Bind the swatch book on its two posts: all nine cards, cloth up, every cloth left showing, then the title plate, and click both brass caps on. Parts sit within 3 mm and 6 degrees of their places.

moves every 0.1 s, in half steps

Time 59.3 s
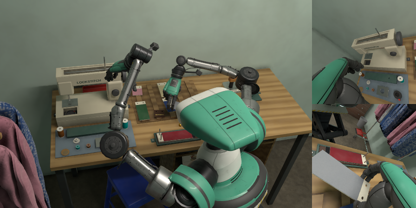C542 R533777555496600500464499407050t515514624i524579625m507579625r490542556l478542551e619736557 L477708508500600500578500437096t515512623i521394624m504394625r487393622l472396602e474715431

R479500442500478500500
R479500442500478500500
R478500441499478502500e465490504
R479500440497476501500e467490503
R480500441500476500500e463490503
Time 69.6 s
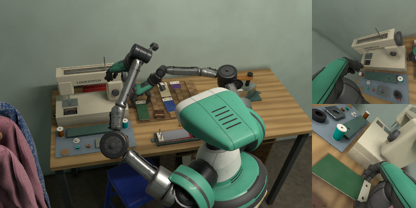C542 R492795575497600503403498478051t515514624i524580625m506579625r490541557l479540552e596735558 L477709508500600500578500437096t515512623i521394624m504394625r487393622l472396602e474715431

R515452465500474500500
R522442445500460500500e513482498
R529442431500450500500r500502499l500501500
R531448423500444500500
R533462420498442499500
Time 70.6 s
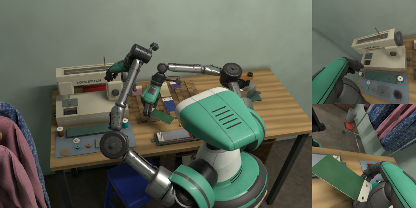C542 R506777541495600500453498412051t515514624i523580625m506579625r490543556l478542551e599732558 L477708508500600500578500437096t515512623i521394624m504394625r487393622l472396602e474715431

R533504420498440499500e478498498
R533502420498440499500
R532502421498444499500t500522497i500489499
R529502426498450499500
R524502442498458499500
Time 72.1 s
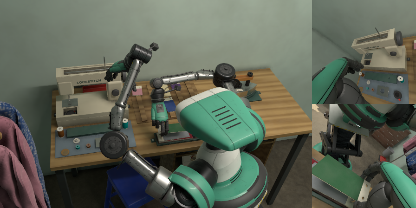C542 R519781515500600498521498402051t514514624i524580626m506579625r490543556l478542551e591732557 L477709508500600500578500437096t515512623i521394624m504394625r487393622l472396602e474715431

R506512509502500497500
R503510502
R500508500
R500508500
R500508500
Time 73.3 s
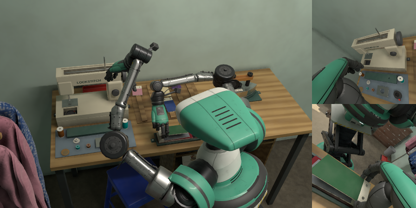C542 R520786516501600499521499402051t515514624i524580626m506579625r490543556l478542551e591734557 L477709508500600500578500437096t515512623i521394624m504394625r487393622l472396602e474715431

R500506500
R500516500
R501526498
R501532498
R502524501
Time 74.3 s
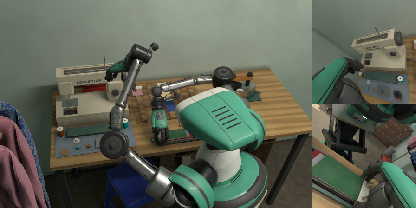C542 R520793516501600499521499402052t514513625i524580626m506580625r490543556l478542551e591738558 L477709508500600500578500437096t515512623i521394624m504394625r487393622l472396602e474715431

R500502500t500499500
Rt500499500i500502500m500502500
Rt500498500i500502500m500502500
Rt500495500i500505500m500506500r500499501l500499501
Rt501494500i500506500r500500503l500500503
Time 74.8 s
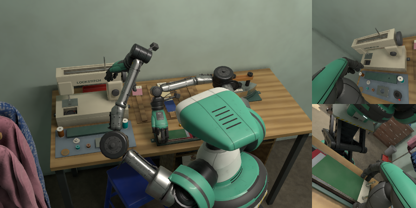C542 R520794516501600499521499402061t514508625i524585626m506585625r490542557l478541552e590737558 L477709508500600500578500437096t515512623i521394624m504394625r487393622l472396602e474715431

Rt501496500r500499504l500499504
R501496498t501500500i499500500m500499500r500497504l501497504
R500488500t500502500m500499500r500498505l501498504
R500474500r500500504l501499504
R501454503r500501503
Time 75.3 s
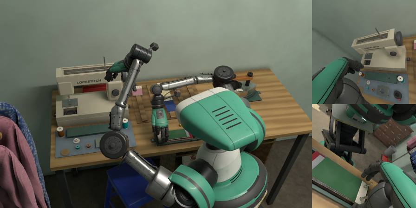C542 R520790516501600499521499402063t515508625i523586626m506586625r490541564l479539558e591736558 L477709508500600500578500437096t515512623i521394624m504394625r487393622l472396602e474715431

R501438510500504500500r500500502
R501436533500514500500e523478500
R501448555500524500500r500499501e532480501
R501470562500528500500
R501490562502528501500r500500501
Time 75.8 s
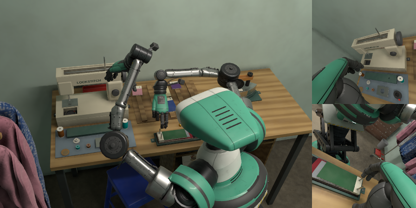C542 R520778527500600499504499400063t515508625i523586626m506586625r490540566l479539559e597732558 L477709508500600500578500437096t515512623i521394624m504394625r487393622l472396602e474715431

R501498562502526501500
R503500560502526501500
R503502560500528500500
R501504562500528500500
R500504564502528501500e519500500
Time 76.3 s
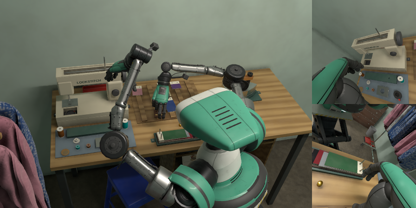C542 R520778544500600499479499402063t515508625i523586626m506586625r490540566l479539559e603734558 L477708508500600500578500437096t515512623i521394624m504394625r487393622l472396602e474715431

R500504564502528501500e517494499
R501504562502528501500e514498500
R501506562502528501500
R501506562502528501500
R501506562502526501500
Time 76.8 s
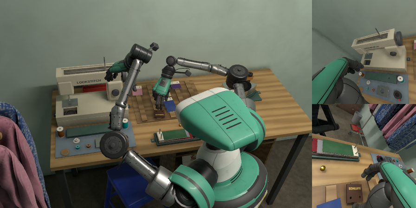C542 R521780559499600500457499410063t515508625i523586626m506586625r490540566l479539559e607734558 L477709508500600500578500437096t515512623i521394624m504394625r487393622l472396602e474715431

R501506562502526501500
R501506562502528501500
R501506562502528501500
R501506562500528500500
R501506562500528500500
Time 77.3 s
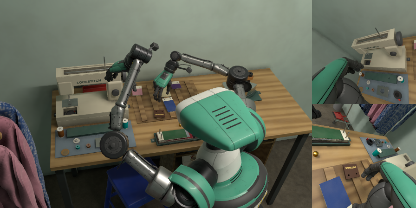C542 R521781575498600500436499423063t515508625i523586626m506586625r490540566l479539559e608736558 L477708508500600500578500437096t515512623i521394624m504394625r487393622l472396602e474715431

R501506562502528501500e497500501
R503506563502528501500e496494500
R503506563502528501500
R501506562502528501500
R500508561502528501500
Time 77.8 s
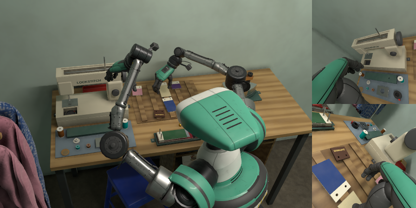C542 R521784594498600501417499445063t515508625i523586626m506586625r490540566l479539559e606736559 L477708508500600500578500437096t515512623i521394624m504394625r487393622l472396602e474715431

R499506563502528501500
R501506567502528501500
R504508578502534501500
R503508586502538501500
R501506571502532501500
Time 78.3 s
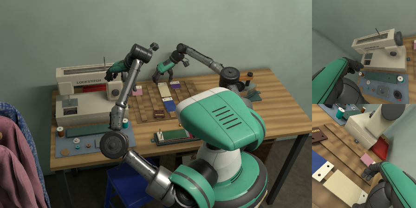C542 R522786614497600502404498472063t515508625i523586626m506586625r490540566l479539559e599738559 L477708508500600500578500437096t515512623i521394624m504394625r487393622l472396602e474715431

R499504547502522501500
R500502523
hold
hold
hold
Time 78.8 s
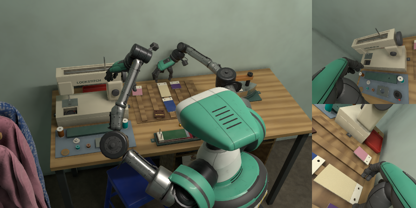C542 R521786618497600502402498478063t515508625i523586626m506586625r490540566l479539559e594739558 L477708508500600500578500437096t515512623i521394624m504394625r487393622l472396602e474715431

R500508500
R500520500
R501532498
R499536497501502498500
R500532500
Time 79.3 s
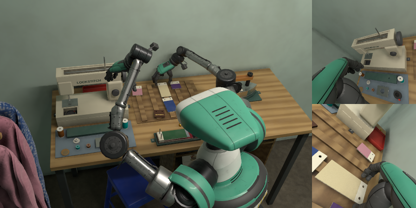C542 R521793618498600503402498479063t515508625i523586626m506586625r490540566l479539559e595741559 L477709508500600500578500437096t515512623i521394624m504394625r487393622l472396602e474715431

R500522500500500500500e498502499
R500514500
R498506499
R501502498
hold
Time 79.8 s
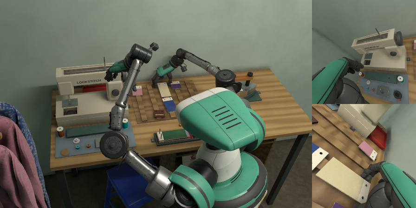C542 R521796618497600503402498479063t515508625i523586626m506586625r490540566l479539559e595742559 L477708508500600500578500437096t515512623i521394624m504394625r487393622l472396602e474715431

hold
Rt500502500i500499500m500497500
Rt500507500i500493500m500492500
Rt500511500i500489500m500489500
Rt500510500i500490500m500495500
Rt500502499i500500499m500499499
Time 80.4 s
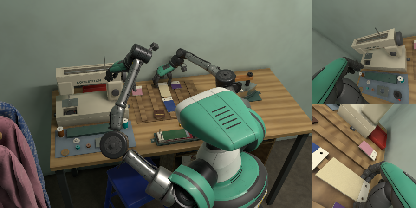C542 R521796618497600503402498479052t515512625i524579626m506579626r490540566l479539559e595742559 L477709508500600500578500437096t515512623i521394624m504394625r487393622l472396602e474715431

Rt501510498i500498499m500496498r500500498l500500499
Rt501517498i499494499m500492498r500500497l501500497
Rt501519497i499491499m500490498
Rt501520497i499489499m500489498r500500497l501501497
Rm500488498r500500497
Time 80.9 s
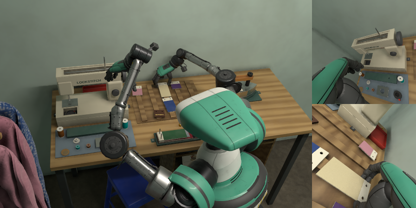C542 R521796618497600503402498479051t515514624i523580625m506579625r490540563l479539556e595742559 L477709508500600500578500437096t515512623i521394624m504394625r487393622l472396602e474715431

Rl500500498
Rr500500497l500500498
hold
Rr500501497l500501498
R498492499
R500484496500498500500
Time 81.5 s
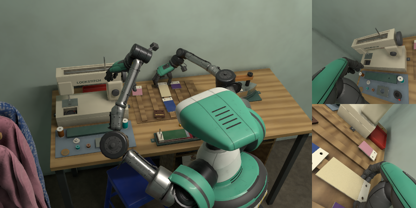C542 R521795618497600503402498478051t515513624i523579625m507579625r491541558l479540552e595742559 L477709508500600500578500437096t515512623i521394624m504394625r487393622l472396602e474715431

R500470481500492500500r499501498l500501499
R500460462500484500500
R498452435500474500500
R498452416500464500500r500502499l500501499
R497460421499466502500
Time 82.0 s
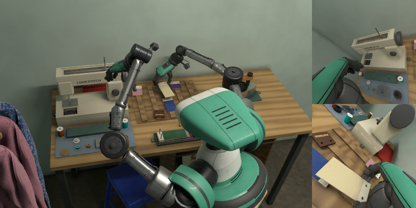C542 R521785603497600503409498458051t515513624i524579625m507579625r490543556l478542551e603738559 L477708508500600500578500437096t515512623i521394624m504394625r487393622l472396602e474715431

R497470432497470501500
R496476441498474499500e514488497
R497478444500476500500e510484499
R498480442500476500500
R499484441498474499500
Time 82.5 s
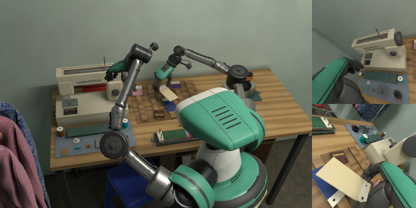C542 R520779588496600502421499438051t515513624i523579625m507579625r490543556l478542551e607735558 L477708508500600500578500437096t515512623i521394624m504394625r487393622l472396602e474715431

R499488441498474499500
R498490442497474501500
R497494440499474502500
R499498438500474500500
R499498438498474499500
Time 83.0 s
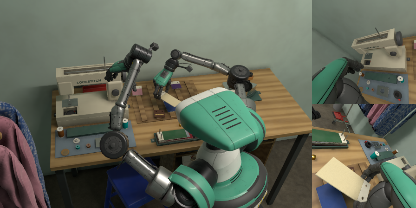C542 R520777572496600501438499421051t515513624i523579625m507579625r490543556l478542551e609735558 L477709508500600500578500437096t515512623i521394624m504394625r487393622l472396602e474715431

R497498440498474499500
R497500440498474499500e496496500
R497500440500474500500e496494500
R499500438500474500500e493496500
R499500438500474500500e491494499
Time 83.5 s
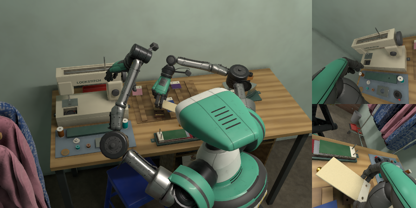C542 R519778556496600500459499409051t515513624i523579625m507579625r490543556l478542551e608734558 L477709508500600500578500437096t515512623i521394624m504394625r487393622l472396602e474715431

R499500438497474501500
R499500438497474501500
R499500438498474499500
R497500440500474500500
R497500440500474500500
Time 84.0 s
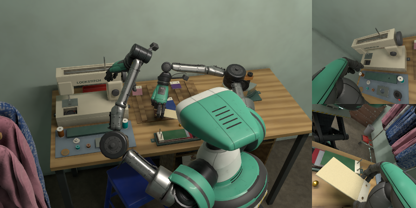C542 R519778541496600499479498402051t515513624i523579625m507579625r490543556l478542551e604734558 L477709508500600500578500437096t515512623i521394624m504394625r487393622l472396602e474715431

R499500438500474500500
R499498438500474500500e475492499
R497500437500472500500e469488497
R497500425498466499500
R497500414498462499500
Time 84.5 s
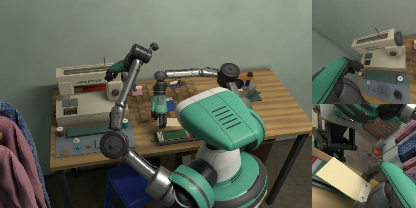C542 R518778524497600498506498400051t515513624i523579625m507579625r490543556l478542551e596732558 L477709508500600500578500437096t515512623i521394624m504394625r487393622l472396602e474715431

R498500428499470502500
R499500452499480502500
R499498478
R500500493
hold
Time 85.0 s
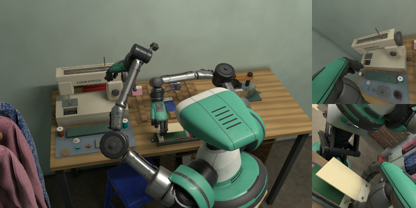C542 R518778513497600497522498402051t515513624i523579625m507579625r490543556l478542551e590732557 L477709508500600500578500437096t515512623i521394624m504394625r487393622l472396602e474715431

hold
R506506506501498498500
R510514511
R510518514e511502502
R511518512500498500500
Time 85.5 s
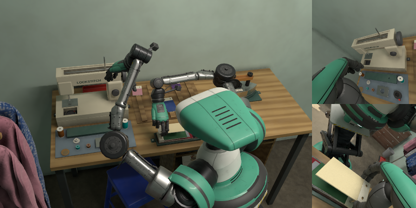C542 R519781515498600498523498403051t515513624i523579625m507579625r490543556l478542551e591733557 L477708508500600500578500437096t515512623i521394624m504394625r487393622l472396602e474715431

R507514507
R503512502
R500508500
R500508500
R500508500
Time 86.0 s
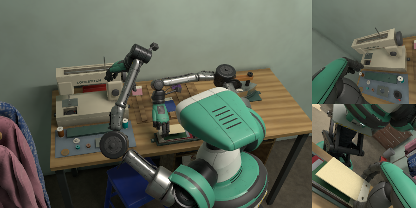C542 R520784516498600498524498403051t515513624i523579625m507579625r490543556l478542551e592734558 L477709508500600500578500437096t515512623i521394624m504394625r487393622l472396602e474715431

R500508500
R500506500
R500506500
hold
R501500498
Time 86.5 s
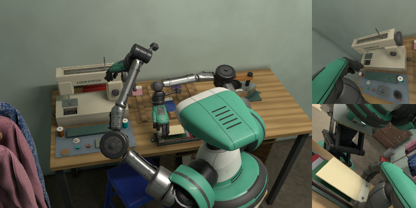C542 R520786516498600498523498403051t515513624i523579625m507579625r490543556l478542551e592735558 L477709508500600500578500437096t515512623i521394624m504394625r487393622l472396602e474715431

hold
hold
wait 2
R500508500501500498500
R500516500
R500526500
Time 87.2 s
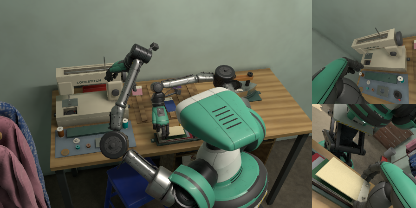C542 R520787516498600498523499403051t515513624i523579625m507579625r490543556l478542551e591735558 L477709508500600500578500437096t515512623i521394624m504394625r487393622l472396602e474715431

R500530500
R501524498
R501512498t501515498i500493499m499491498e500498500
R500504500t500505500i500498500m500497500
Rt500499500i500501500m500501500
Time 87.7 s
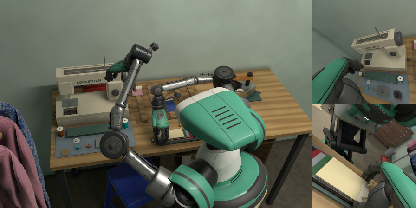C542 R520793516498600498523499403052t515512624i524580625m506579626r490543556l478542551e591736558 L477709508500600500578500437096t515512623i521394624m504394625r487393622l472396602e474715431

Rt500499500i500501500m500501500
Rt500499500i500502500m500502500
Rt500498500i500502500m500502500
Rt500495500i500506500m500506500r500499501l500499501
R501500498m500506500r500499502l501497503
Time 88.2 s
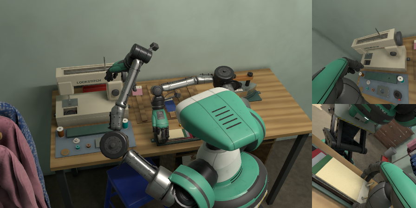C542 R520793516498600498523499403059t515509624i524583625m506583626r490543556l478542551e591736558 L477709508500600500578500437096t515512623i521394624m504394625r487393622l472396602e474715431

Rr500498506l500499504
R500498500t500499500i500501500m500501500r500499504l501498504
R500486500t500501500r500499507l501499505
R502472501t500501500r500499505
R501450506500504500500r500499503l500500503
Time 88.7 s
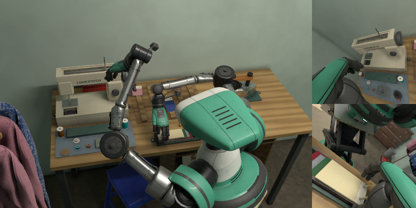C542 R520789516498600498523499403065t515507624i524587625m506587626r490540565l479539558e591736558 L477709508500600500578500437096t515512623i521394624m504394625r487393622l472396602e474715431

R502436513500508500500r500500502
R504440531500520500500l500500501e532480501
R508456552500534500500e546486502
R511476573500546500500e562496503
R512494587500554500500e567504502
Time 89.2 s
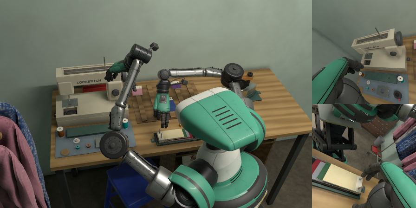C542 R522777528498600499495498400065t515507624i524587625m506587626r490541566l479539559e601732558 L477708508500600500578500437096t515512623i521394624m504394625r487393622l472396602e474715431

R513504593500560500500
R512508595502560501500
R515512594502560501500
R515514594502560501500
R515516594500560500500
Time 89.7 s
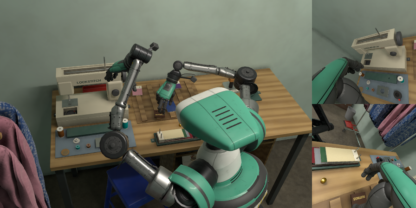C542 R525780551496600500448498415065t515507624i524587625m506587626r490541566l479539559e617736557 L477709508500600500578500437096t515512623i521394624m504394625r487393622l472396602e474715431

R513518593500560500500
R512518595502560501500
R513518593502558501500e528502494
R512516587502554501500
R511512577503550499500
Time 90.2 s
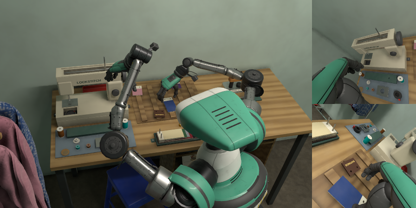C542 R528785576497600501412498453065t515507624i524587625m506587626r490541566l479539559e625738555 L477709508500600500578500437096t515512623i521394624m504394625r487393622l472396602e474715431

R507508556503536499500
R504506535502522501500
R502502515502510501500
R502500504500504500500
hold
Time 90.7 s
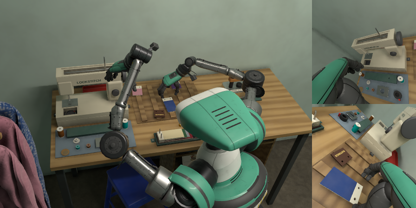C542 R529786585497600502404498472065t515507624i524587625m506587626r490541566l479539559e627739555 L477709508500600500578500437096t515512623i521394624m504394625r487393622l472396602e474715431

hold
R498508499
R498520499
R500532500
R500538500
R500532500
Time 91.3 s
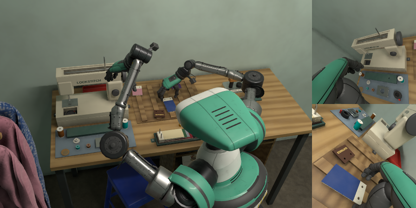C542 R529792585497600502404498471065t515507624i524587625m506587626r490541566l479539559e627740555 L477709508500600500578500437096t515512623i521394624m504394625r487393622l472396602e474715431

R501524498
R501514498
R500508500
hold
hold
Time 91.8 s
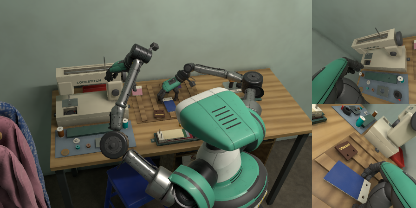C542 R529796585497600502404498471065t515507624i524587625m506587626r490541566l479539559e627741555 L477709508500600500578500437096t515512623i521394624m504394625r487393622l472396602e474715431

Rt500503500i500497500m500497500
Rt500509500i500492500m500492500
Rt500512500i500488500m500488500
Rt500503500i500499500m500499500
Rt500508499i499498500m500498499r500500498l500500499
Rt501516498i499495499m500495498r500500497l501500497
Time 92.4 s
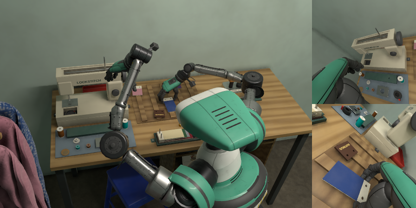C542 R529796585497600502404498471053t515513624i524581626m506581626r490541566l479539559e627741555 L477709508500600500578500437096t515512623i521394624m504394625r487393622l472396602e474715431

Rt501518498i499491499m500492498
Rt501518497i499489499m500489498r500500497l501501497
Rt501518497r500500497
Rl500500498
Rt501519497r500500497l500500498
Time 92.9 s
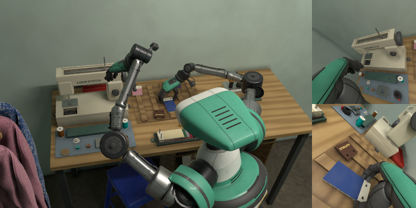C542 R529796585497600502404498471051t515514624i523580625m507580625r490540561l479540555e627741555 L477709508500600500578500437096t515512623i521394624m504394625r487393622l472396602e474715431

R501498498
R501492498m499491498r500501497l500501498
R499484497
R497472486500492500500
R495462471500482500500r499501498l500501499
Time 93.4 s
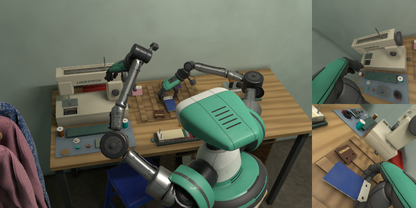C542 R529792583497600502405498468051t515514624i523580625m506580625r491541558l479541552e627741555 L477709508500600500578500437096t515512623i521394624m504394625r487393622l472396602e474715431

R492450448500470500500
R489444430500458500500e489480503
R486446416500450500500
R486454409500446500500
R485468406498444499500
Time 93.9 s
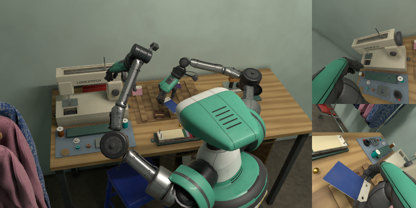C542 R526779562496600502426498432051t515514624i523580625m506580625r490542556l478541551e623737556 L477708508500600500578500437096t515512623i521394624m504394625r487393622l472396602e474715431

R485480406498442499500
R484492405498442499500
R485498406498444499500e451484507
R485500406498444499500
R485500406499444502500
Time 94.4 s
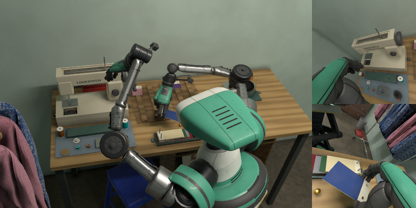C542 R521778538496600500470499405051t515514624i523580625m506580625r490542556l478541551e611734558 L477708508500600500578500437096t515512623i521394624m504394625r487393622l472396602e474715431

R485502406499444502500
R486502409498444499500
R487500414498448499500e429490496
R488500424498456499500e436488493
R492498445500468500500e455490493
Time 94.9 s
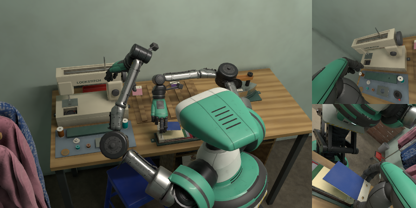C542 R518778516498600498516498401051t515514624i523580625m506580625r490542556l478541551e594732558 L477709508500600500578500437096t515512623i521394624m504394625r487393622l472396602e474715431

R495500466500480500500
R498500485499490502500
hold
hold
R506506506499500497500
